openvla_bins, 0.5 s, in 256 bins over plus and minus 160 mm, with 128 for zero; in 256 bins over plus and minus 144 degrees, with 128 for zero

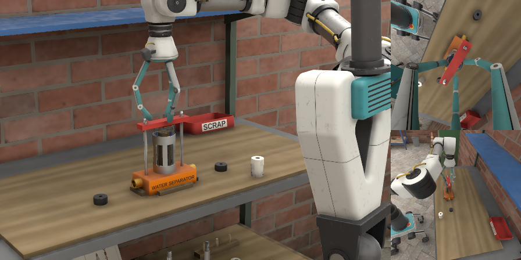R -85 -37 1654, 1 96 28, -61 -22 77, 50, tips 0 -31 199, 27 16 200, -27 15 200. Base. Camera 637, -1 -96 -29

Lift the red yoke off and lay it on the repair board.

128 132 128 128 128 128 24 128 137 128 120 123 128 137 123 128 128 128 128
